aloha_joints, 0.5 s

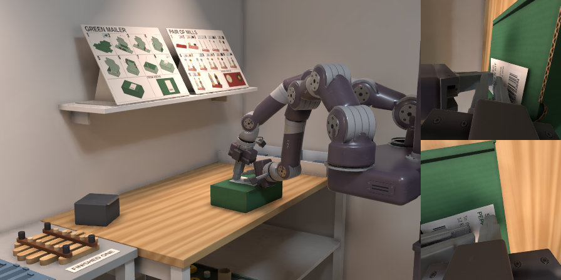R joints -19 70 -4 65 -7 33 -71, 630 -13 91, 28 3 -96, 95 8 28, 0. L joints -29 46 51 70 21 -60 -95, 583 -20 98, 94 -16 -31, -30 5 -95, 13. Torso joints 793. Base. Camera -623 1432 574, 68 -71 -18, -72 -69 0
[-0.504, 0.800, 0.895, 1.227, 0.372, -1.052, -1.656, 0.14, -0.323, 1.219, -0.072, 1.133, -0.116, 0.584, -1.247, 0.00, 0.793, 0.000, 0.000, 0.000]

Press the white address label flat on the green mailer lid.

[-0.593, 0.747, 0.988, 1.321, 0.437, -1.181, -1.606, 0.15, -0.322, 1.236, -0.071, 1.121, -0.113, 0.586, -1.249, 0.00, 0.791, 0.000, 0.000, 0.000]
